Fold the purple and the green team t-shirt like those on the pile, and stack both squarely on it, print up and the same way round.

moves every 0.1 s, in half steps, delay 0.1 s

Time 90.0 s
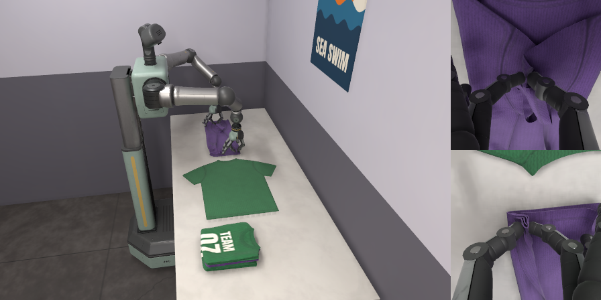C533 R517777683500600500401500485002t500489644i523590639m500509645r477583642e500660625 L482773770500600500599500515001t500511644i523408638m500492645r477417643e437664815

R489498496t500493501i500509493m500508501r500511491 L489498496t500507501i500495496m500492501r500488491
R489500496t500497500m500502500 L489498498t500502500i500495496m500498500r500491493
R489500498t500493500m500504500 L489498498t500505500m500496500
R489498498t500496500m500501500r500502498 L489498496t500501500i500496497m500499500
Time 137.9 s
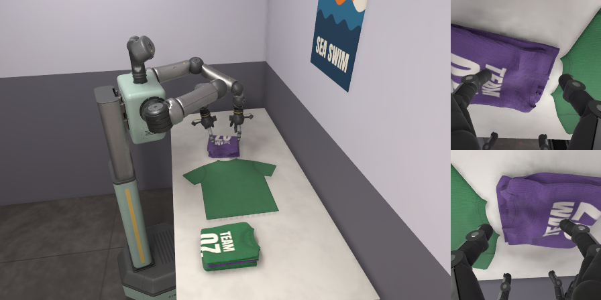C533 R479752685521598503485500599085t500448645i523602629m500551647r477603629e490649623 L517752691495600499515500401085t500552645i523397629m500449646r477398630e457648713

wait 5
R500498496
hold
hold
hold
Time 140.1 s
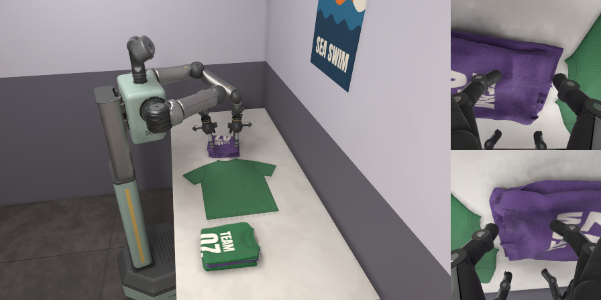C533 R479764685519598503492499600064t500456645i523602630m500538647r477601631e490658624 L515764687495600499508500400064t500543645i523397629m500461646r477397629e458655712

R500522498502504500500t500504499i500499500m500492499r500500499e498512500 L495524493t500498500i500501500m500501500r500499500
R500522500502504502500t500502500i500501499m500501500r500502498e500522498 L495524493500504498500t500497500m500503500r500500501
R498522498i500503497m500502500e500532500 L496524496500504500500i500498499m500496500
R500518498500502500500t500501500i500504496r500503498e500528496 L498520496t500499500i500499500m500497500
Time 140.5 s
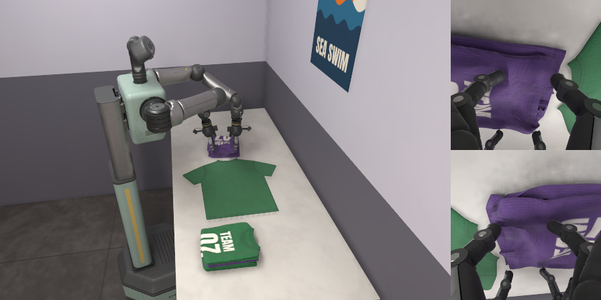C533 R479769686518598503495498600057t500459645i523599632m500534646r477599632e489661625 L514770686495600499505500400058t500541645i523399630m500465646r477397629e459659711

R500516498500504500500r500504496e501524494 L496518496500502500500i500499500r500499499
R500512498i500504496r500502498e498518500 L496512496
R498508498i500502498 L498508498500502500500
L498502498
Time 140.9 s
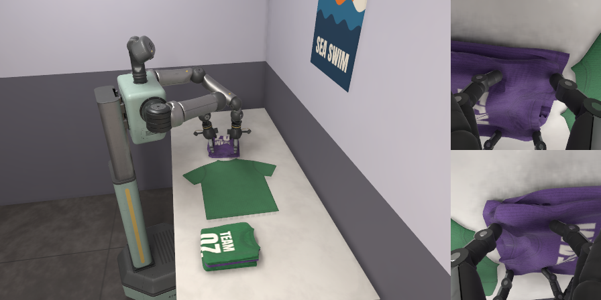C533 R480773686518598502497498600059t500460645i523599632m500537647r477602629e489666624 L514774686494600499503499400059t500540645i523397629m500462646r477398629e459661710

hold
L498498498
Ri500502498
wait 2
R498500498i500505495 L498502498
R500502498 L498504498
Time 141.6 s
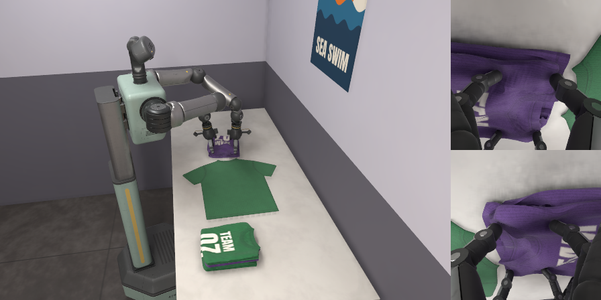C533 R479773686518598502497498600059t500460645i523597634m500537647r477602629e489666624 L514775686494600499503499400060t500540645i523397629m500462646r477397629e459662709

R500504498 L498504498
R500504498 L498504498
R500504498 L498504498
R500504498 L498504498m500500501
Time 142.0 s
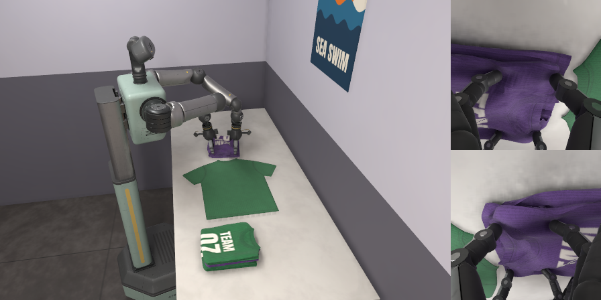C533 R480774686518598502497498600059t500460645i523598633m500537647r477602629e488667624 L514776686494600499503499400060t500540645i523397629m500462646r477397629e459663709

L498504498
R498502498 Lm500499501
R500504498 L496502498
R500504498 L496504498
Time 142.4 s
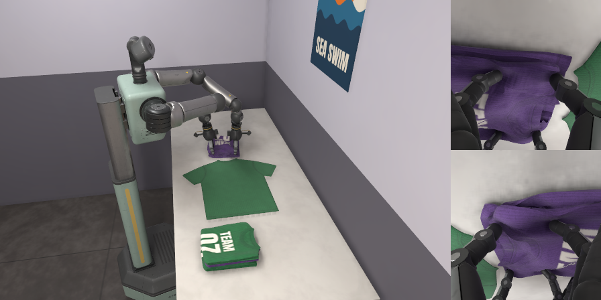C533 R480775686518598502497498600059t500460645i523598633m500537647r477602629e488668625 L514777686494600500503500400060t500540645i523397629m500462647r477397629e459663709

R500504498m500501500
hold
hold
L498504498
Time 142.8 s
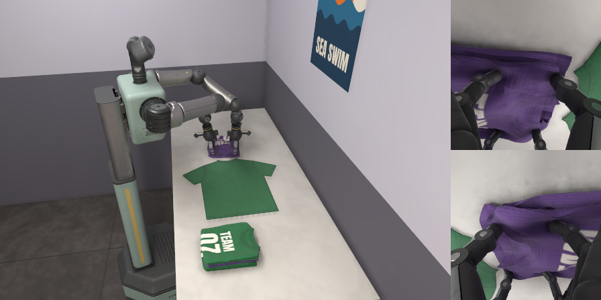C533 R480776686518598502497498600059t500460645i523598633m500537647r477602629e488668625 L514777686495600500503500400060t500540645i523397629m500462647r477397629e459663709

R500502498
hold
R500502498m500502500
R500502498
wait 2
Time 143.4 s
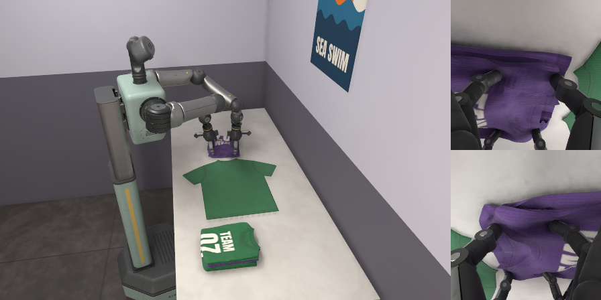C533 R480777686518598502497498600060t500461645i523598633m500538646r477602629e488668625 L514777686495600500503500400060t500540645i523397629m500462647r477397629e460663708

Rt500499500
R500502498 L496506500
hold
R500504498 L498504500
hold
R500502498
Rt500502500m500499501 Lt500498500m500502500
R500502500t500503500i500504496m500496500 Lt500497500m500505500r500501501
R500504502t500507499i500502498m500490499r500496504 L498504504t500493499i500503502m500510499r500504504
R500504504t500511498i500499501m500484497r500494505 L497504506t500489498i500506505m500516497r500506505
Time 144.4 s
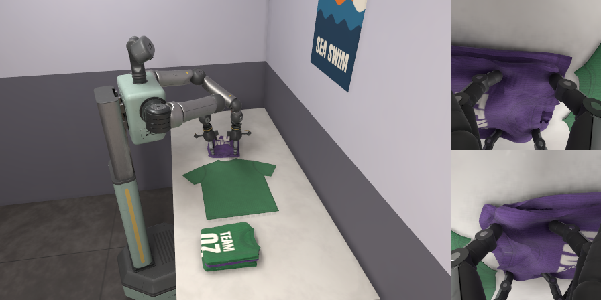C533 R480777686518598503497498600057t500462645i523598633m500536646r477602629e488669625 L514777686495600500503500400057t500538645i523397629m500463646r477398629e460663708

R500502504500502502500t500511499i500496503m500485498r500494505 L498504504t500489498i500509507m500516497r500506505
R500502502t500511499i500495504m500487498r500494505 L498504502t500490499i500507506m500514498r500506505
R500502502500500500500t500510499i500495504m500489499r500494505 L498504502t500491499i500505503m500511499r500506505
R500502502t500510499i500495504m500490499r500493505 L496502502t500492499i500502501m500509499r500507505
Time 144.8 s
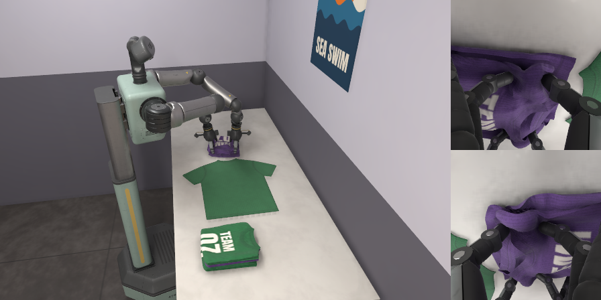C533 R480777687517599502497498600034t500471644i523593637m500523644r477596635e487669625 L514777688494600500503500400032t500528643i523409638m500478644r477404635e459664709

R500502502m500491499 L496502502t500493499i500502501m500508499
R500502504r500496503 L498504504t500495500i500506503m500505500
R500504504t500505500m500495500r500495503 L498504504t500496500i500506504m500504500r500504503
R500504502t500503500i500501499m500498500 L498504504i500506503m500502501r500505503
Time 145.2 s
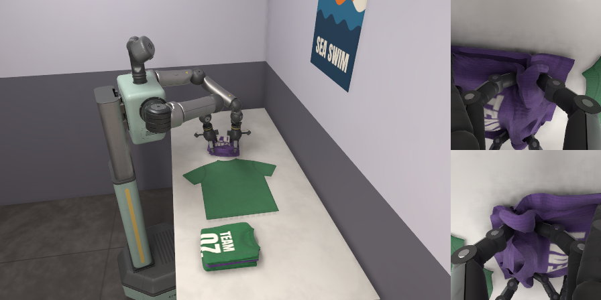C533 R480777689517598502497498600022t500477643i523588641m500517644r477590639e486669626 L514778689495600500503500400020t500522643i523413640m500484643r477410639e459664710

R500502502t500504500i500503498m500497500r500500499 L498504504t500496500i500505502m500503501r500503502
R500502504t500507498m500492498r500499500 L498504504500500500500t500494499i500503501m500506499r500500499
R499504506t500508498i500503498r500498501 L497504506t500493499i500504502m500506499r500501500
R499504506t500508498i500501499m500492498r500494503 L497506506t500493498i500505503m500507498r500502501
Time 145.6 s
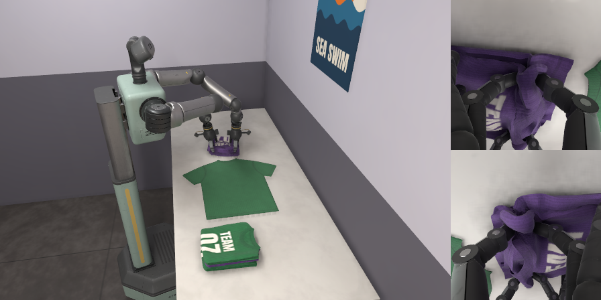C533 R480777689517598502497498600018t500479644i523589640m500515644r477587641e485669627 L514778689495600500503500400016t500520643i523417642m500487643r477414641e459664710

Rt500508498m500492498r500494503 L497504506t500493498m500507498r500505503
R500504504 L497504506t500493498i500504502m500507498r500505503
R499504506i500502499r500495502 L497506506
Rt500507498m500493498 L497506506t500493498m500507498r500502501
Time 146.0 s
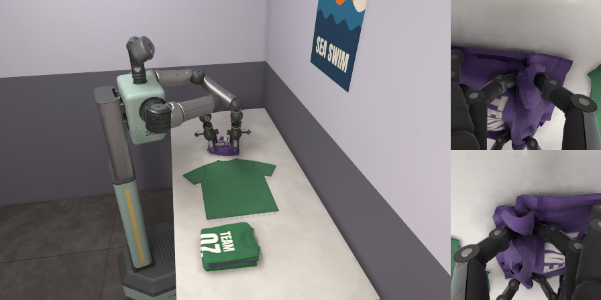C533 R480777691517598502497498600014t500481643i523586642m500512643r477581644e484670628 L514778691495600500503500400012t500518643i523420644m500488643r477417643e459664710

R498502504 L497504508
R497504506 L497504508
R497504508t500507498 L497506508r500501500
Rm500493498 Lt500493498
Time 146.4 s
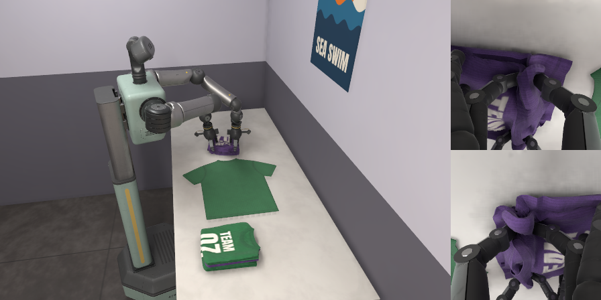C533 R480777692517598502497498600013t500481643i523588641m500512643r477578645e483670628 L514778692495600500503500400011t500518643i523421645m500489643r477418644e458664711

L496504504r500502500
Rt500507498 Lr500503501
Lm500507498
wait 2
Rt500508498 Lt500493498
Lr500502501
Lm500508498
Rm500492498
Lt500492498
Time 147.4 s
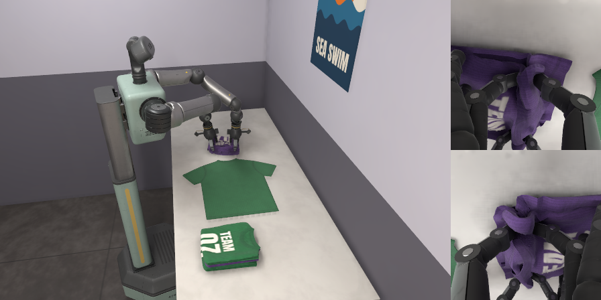C533 R480777692518598502497498600013t500482644i523588641m500512644r477578645e483670629 L514777692495600500503500400010t500517644i523422645m500489644r477420644e458663711

hold
Lm500508497
Rt500508498 Lt500491497m500509497
hold
R498500498 L496502500
R498494498e505510494 L496496500
R500490500t500508498m500491497e505510492 L496490502
R500486498t500508498e505504494 L498486500
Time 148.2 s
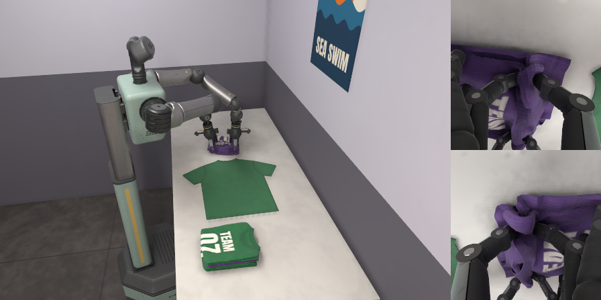C533 R480776692517598502497498600012t500483644i523588641m500512644r477578645e484671628 L513777692495600500503500400009t500516644i523422645m500489644r477421644e458663711

R498482498 L498482498
R498480496t500508498m500490497 L496480498m500509497
R498480496 L498480498
R498482496t500508497 L498480498
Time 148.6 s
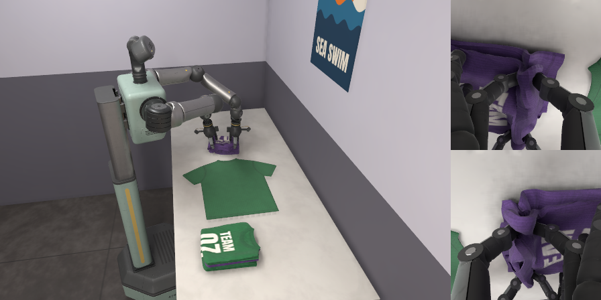C533 R480773692517598502497498600010t500484644i523588641m500512645r477578645e485670627 L513773693495600500503500400008t500516644i523422645m500489645r477422645e458660713

R498482498m500489496 L498480498t500492497m500510496
R500482498t500508497 L498482498
R498486496 L498488498
R498490496 L498492498
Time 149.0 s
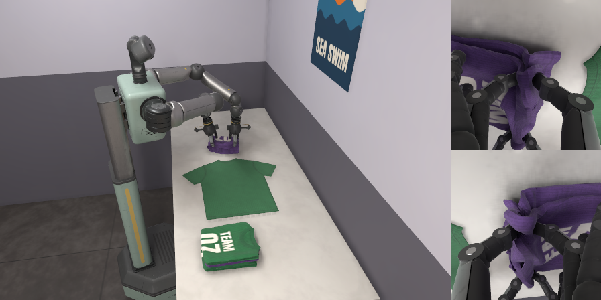C533 R480769692517598502497498600010t500484644i523588641m500512645r477578645e486668627 L513770693495600500503500400008t500515644i523422645m500490645r477422645e457658713

hold
hold
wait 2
R498496498 L498494498
R498492498 L498490498
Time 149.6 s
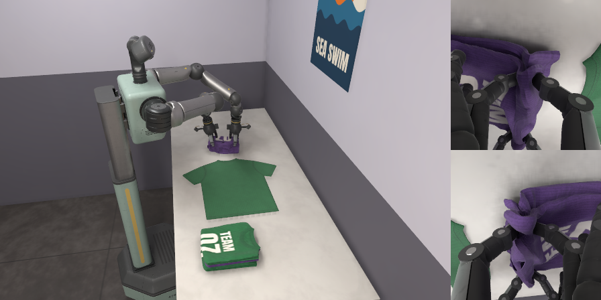C533 R480769692517598502497498600010t500484644i523588641m500512645r477578645e486667627 L513769693495600500503500400008t500515644i523422645m500490645r477422645e457657714

R496486498 L498486498
R496484496 L496484496
R498480496 L496478496
R498476496 L496476498
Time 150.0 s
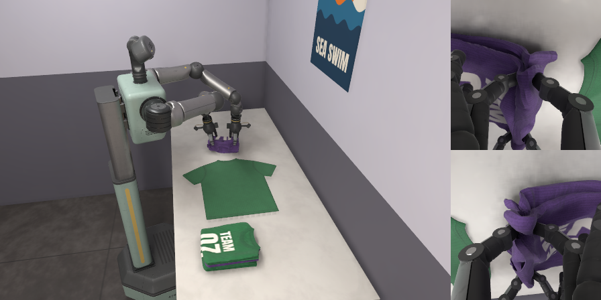C533 R480766692517598502497498600010t500484644i523588641m500512645r477578645e486666627 L513767692495600500503500400008t500515644i523422645m500490645r477422645e457656714

R496472496 L496472498
R494470497 L496470498
R494466495 L496464498
R496462496 L494462497
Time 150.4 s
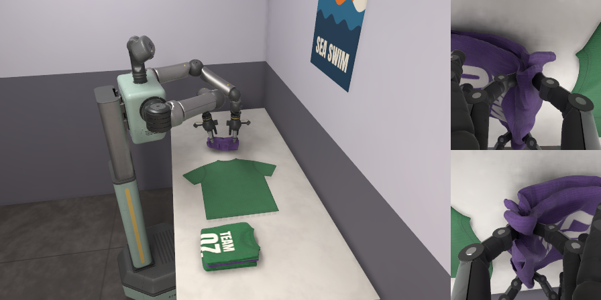C533 R479761692517598502497498600010t500484644i523588641m500512645r477578645e487663626 L513761692495600500503500400008t500515644i523422645m500490645r477422645e456652716

R496462496e502464500 L494462495e498490500
R494462495e498456502 L497462494e496480504
R494462495e500464500 L494462495
R496462496e498462500 L496460498
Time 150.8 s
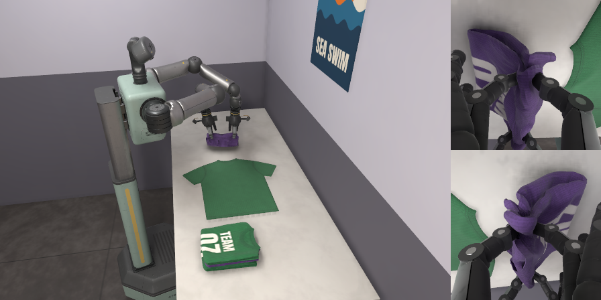C533 R478753691517598502497498600010t500484644i523588641m500512645r477578645e488656626 L512754692495600500503500400008t500515644i523422645m500490645r477422645e454648717

R496464496e496456500 L496464496
R494464495e494454499 L498464496
R496462496e492454499 L496462496
R496462496e494464497 L494462495
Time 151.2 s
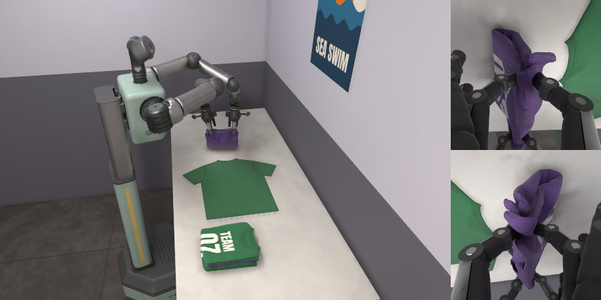C533 R478745691517598502497498600010t500484644i523588641m500512645r477578645e487646626 L512746692495600500503500400008t500515644i523422645m500490645r477422645e453642718

R496462496e494462495 L497462494
R497464494e492460495 L496462496
R497464494e495466493 L497462494
R497462494 L497462494
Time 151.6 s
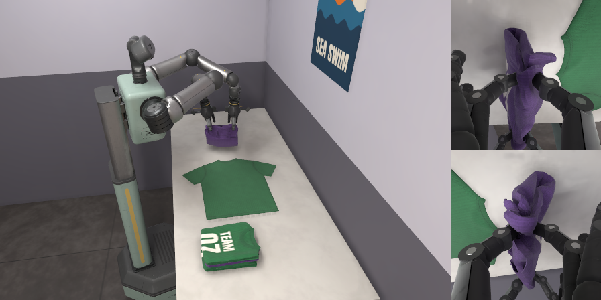C533 R477738691517598502497498600010t500484644i523588641m500512645r477578645e486637625 L511738691495600500503500400008t500515644i523422645m500490645r477422645e452638718

R497462494 L497462494
R497464494 L497464494e497472492
R499466494 L497464494e497466488
R499468494e495472493 L497468494e497472488
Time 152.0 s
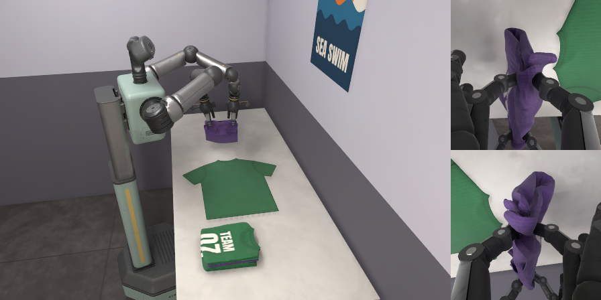C533 R477730690517598502497498600010t500484644i523588641m500512645r477578645e485632623 L511730691495600500503500400008t500515644i523422645m500490645r477422645e450632718

R497470494e491468493 L497470494
R497474494e490474495 L497474494
R498478496e494482495 L498478496
R500482496 L498482496
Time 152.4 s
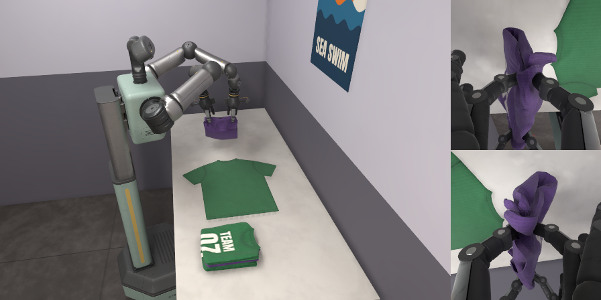C533 R477724689517598502497498600010t500484644i523588641m500512645r477578645e484626622 L510724690495600500503500400008t500515644i523422645m500490645r477422645e449627717

R498486496 L498486496
R498490496 L498490496
hold
hold
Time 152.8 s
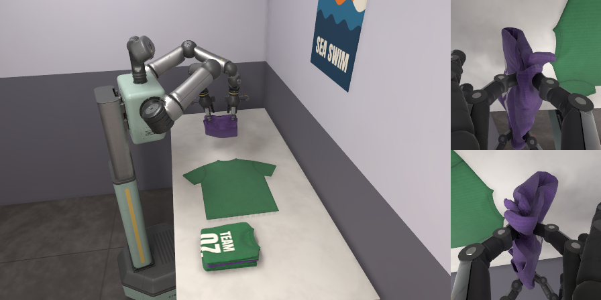C533 R477721689517598502497498600010t500484644i523588641m500512645r477578645e483624621 L510721690495600500503500400008t500515644i523422645m500490645r477422645e448625716

hold
hold
R498498496
hold
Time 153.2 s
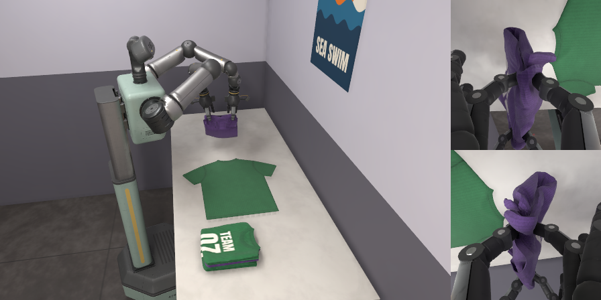C533 R477721689517598502498498600010t500484644i523588641m500512645r477578645e483623621 L510721690495600500503500400008t500515644i523422645m500490645r477422645e449625716

hold
hold
R498498498
hold
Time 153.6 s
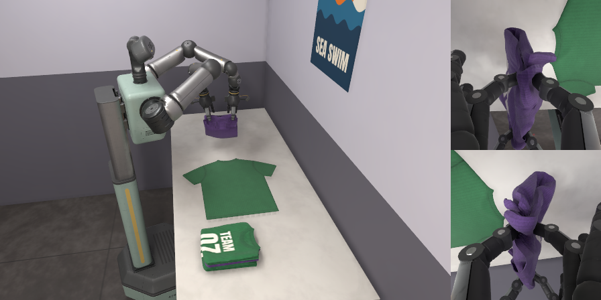C533 R477721689517598502498498600010t500484644i523588641m500512645r477578645e483623621 L510721690495600500503500400008t500515644i523422645m500490645r477422645e449625716

hold
hold
hold
hold
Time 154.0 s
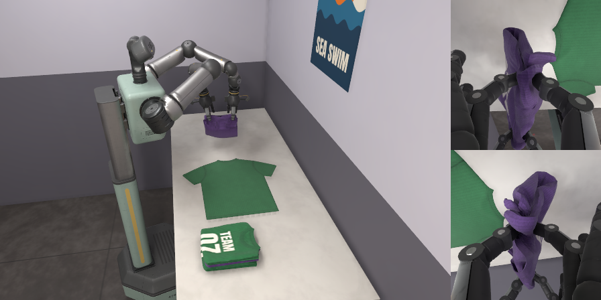C533 R477721689517598502498498600010t500484644i523588641m500512645r477578645e483623621 L510721690495600500503500400008t500515644i523422645m500490645r477422645e449625716

hold
hold
hold
hold
